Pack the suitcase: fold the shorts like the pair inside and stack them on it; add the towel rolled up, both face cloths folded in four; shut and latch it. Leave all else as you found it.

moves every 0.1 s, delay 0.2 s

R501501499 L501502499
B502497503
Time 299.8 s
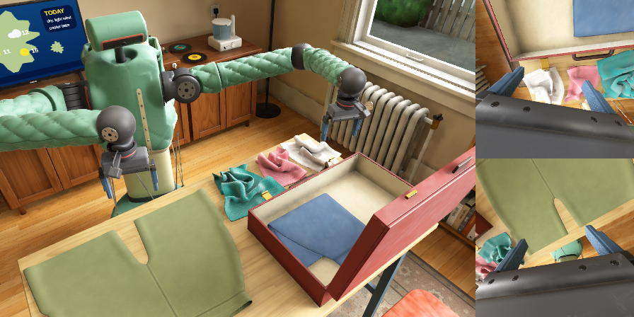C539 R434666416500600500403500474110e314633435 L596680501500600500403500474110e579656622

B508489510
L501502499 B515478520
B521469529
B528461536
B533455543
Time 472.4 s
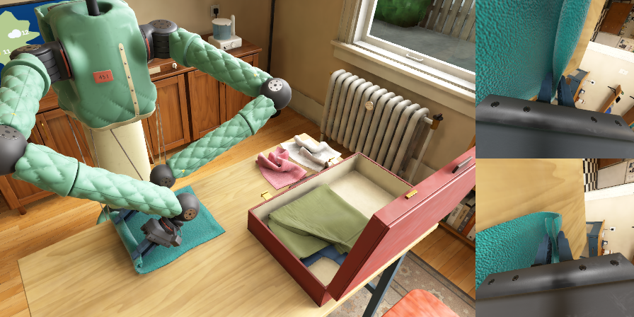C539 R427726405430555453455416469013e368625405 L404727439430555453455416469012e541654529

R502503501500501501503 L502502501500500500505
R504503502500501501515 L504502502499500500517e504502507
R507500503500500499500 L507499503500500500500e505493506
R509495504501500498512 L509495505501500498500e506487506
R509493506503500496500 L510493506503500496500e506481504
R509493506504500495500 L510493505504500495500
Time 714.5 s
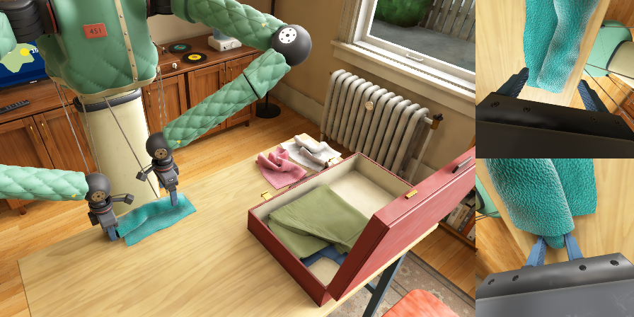C539 R400733432500600500555500417034e306613386 L444718464500600500446500584094e546597495

hold
R501502500500500500490
hold
hold
hold
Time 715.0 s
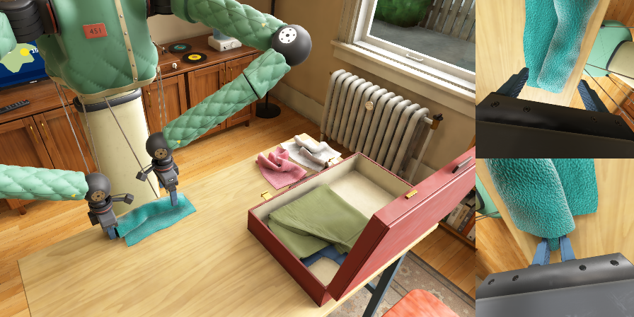C539 R400733433500600500555500417018e306613386 L444718464500600500446500584094e546597495

R501501499500500500491
R501501499500500500491
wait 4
R501499501502500502497
R501496502505500504497
R500494502508500505497
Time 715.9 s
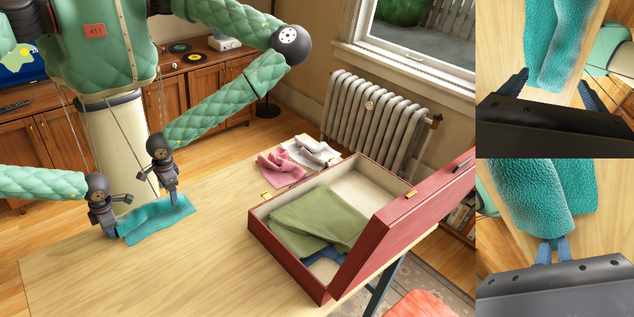C539 R400733433500600500555500417012e306612386 L444718464500600500446500584094e546597495

R499492503510500507500
R499493503510500507500
R500494504510500507500
R499496504511500508500
R499499503511500508500
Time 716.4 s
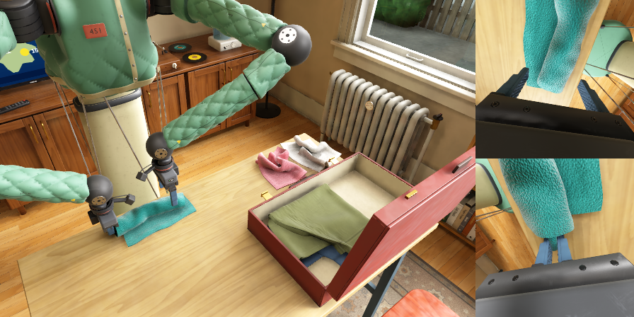C539 R399729434489598516554519418011e309609384 L444718464500600500446500584094e546597495

R499500503510500507500
R498500503510500507500
R499499503511500507500e506500499
R499499503511500508500
R499499503511500508500
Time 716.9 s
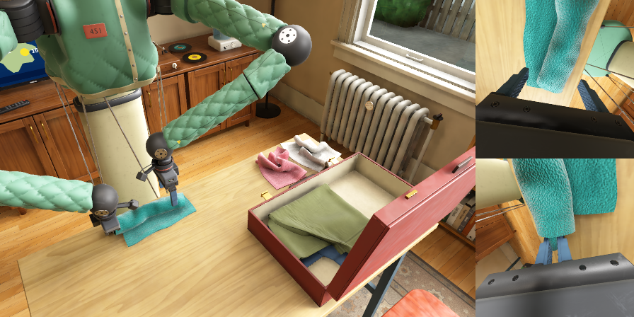C539 R398727436477591535550542424011e313610383 L444718464500600500446500584094e546597495

R499500504510500507500
R499500504510500507500
R499501504511500507500
R499502504511500508500e507505500
R498504504510500508500e509505500
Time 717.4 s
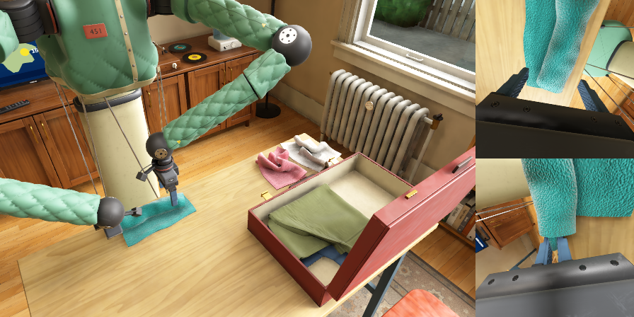C539 R397726439465578552543563435011e318614383 L444718464500600500446500584094e546597495

R499506505510500507500
R498508505510500507500
R499507504509500506500
R500505502506500504500
R500504501503500502500
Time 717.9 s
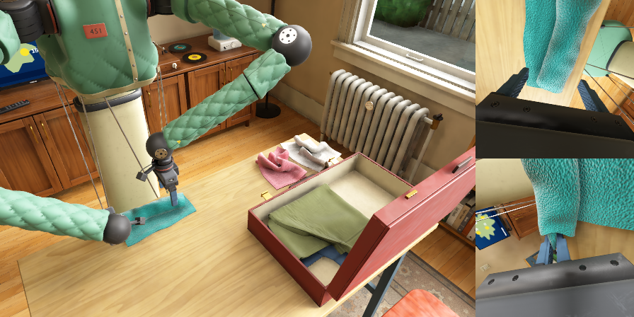C539 R395728441456561566534579449008e325620384 L444718464500600500446500584094e546597495

hold
hold
hold
R500500499500500500512
R499499499
R500499499
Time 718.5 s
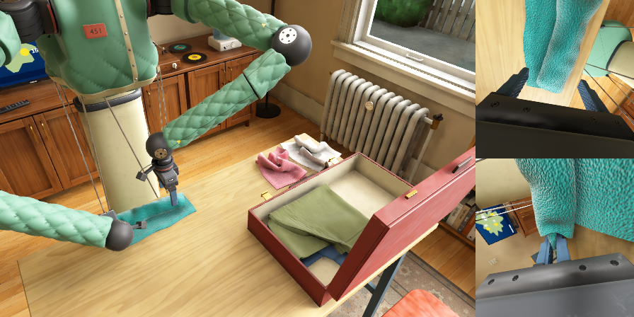C539 R395729442455557568532582452008e325621384 L444718464500600500446500584094e546597495

hold
hold
hold
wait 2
R497502497
R493501494
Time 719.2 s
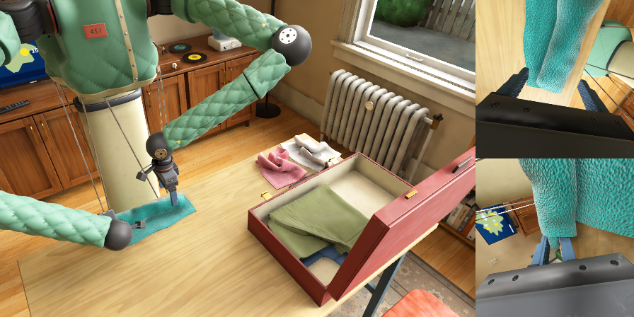C539 R395728442455557568532582452020e324621384 L444718464500600500446500584094e546597495

R490501492
R489500491499500500505
R489498491497500499500
R491496490495500497504
R494492491493500495500e478481499
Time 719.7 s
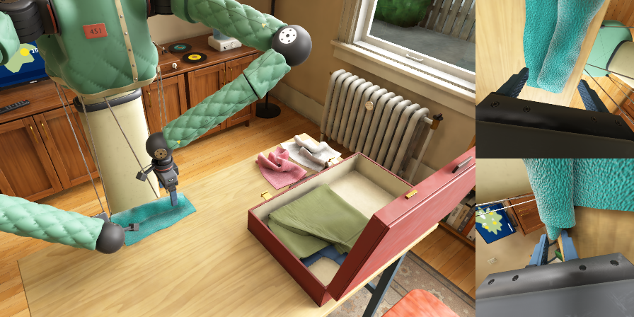C539 R389727437455559567533581451025e318618384 L444718464500600500446500584094e546597495

R495487492492500495509e476477499
R499487494490500494500e477479500
R503489497489500493509e479482501
R507489499489500492500e481483501
R509489500489500492509
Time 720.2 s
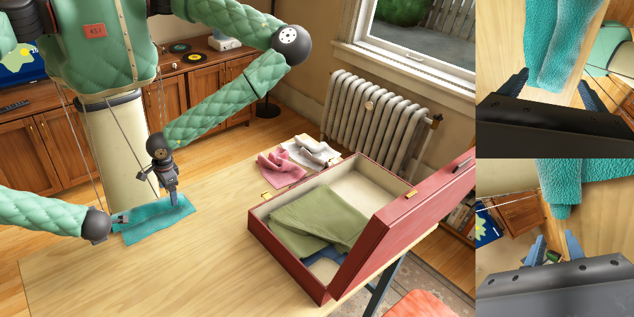C539 R387721434463574556541567438047e309609384 L444718464500600500446500584094e546597495

R510490502489500493500
R511490502489500493510
R512492502489500492500
R513495503489500492507
R513498504489500493500
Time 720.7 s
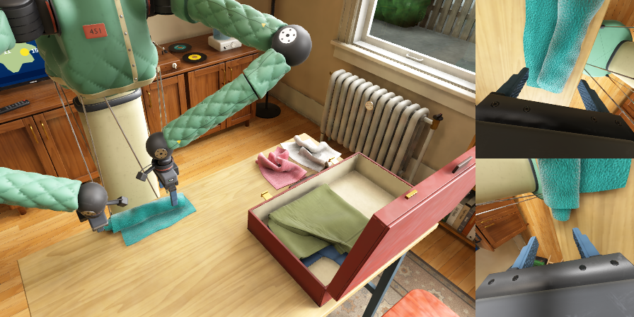C539 R392715435475589538549545426066e304603384 L444718464500600500446500584094e546597495

R513500504490500494506
R513502505492500495500e501498499
R513502506493500495506e503498499
R515502506492500495500
R516503507492500495506
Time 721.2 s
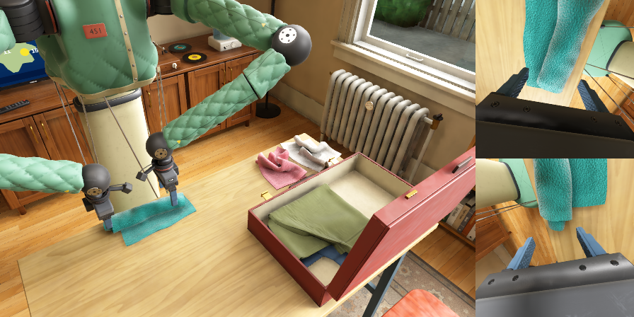C539 R398714438485597521553526419085e306603384 L444718464500600500446500584094e546597495

R516503508493500495500
R517503509493500495506
R518505510493500494500
R518505510493500495503
R515504509494500496500
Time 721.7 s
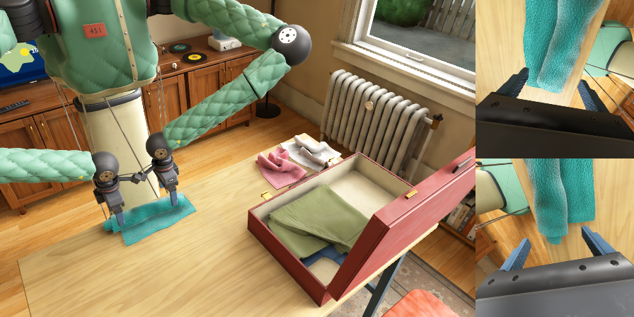C539 R407715442495600507555509417097e313607383 L444718464500600500446500584094e546597495

R511504506495500497500e510504499
R507504503e505502499
hold
hold
hold
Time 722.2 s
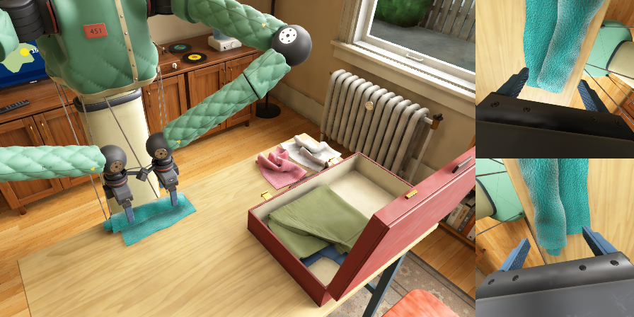C539 R412717445500600500555500417100e318610382 L444718464500600500446500584094e546597495

hold
R500504500 L501504500
R498508501500501500497 L500507500500501500497
R496511502500503500500 L500510501500502500500
R496513502500504500500 L499512501500503500500
R497515501500503500500 L499514500500503500500e498512500
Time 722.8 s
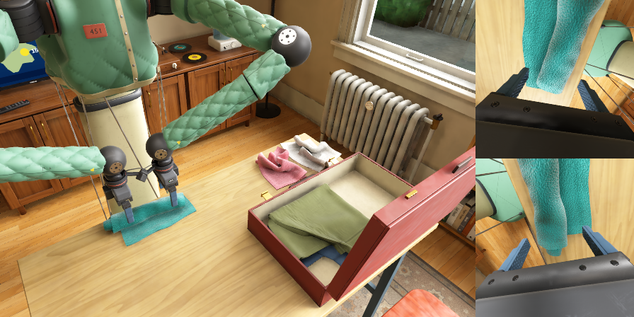C539 R411718446500600500554500416100e317611383 L444719464500600500447500585091e546598495

R498516501500503500497 L500515500500502500500e501515504
R500515500 L501515500500502501500e500514504
R500516500500501500500 L501515500500501501496
R500516500500501500500 L501515500500501500500
R500516500500501500500 L500515500e499517504
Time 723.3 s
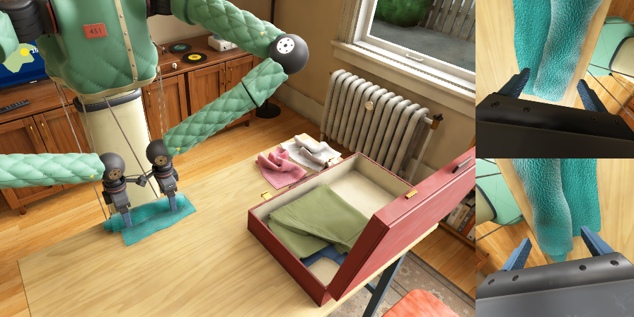C539 R409726446500600500550500413094e317616384 L443726465500600500451500587087e545606496

R501513499 L500512499e500517506
R501510500500500500497 L501510500
R501505500500500500497
R501503500500500500497
L501502499
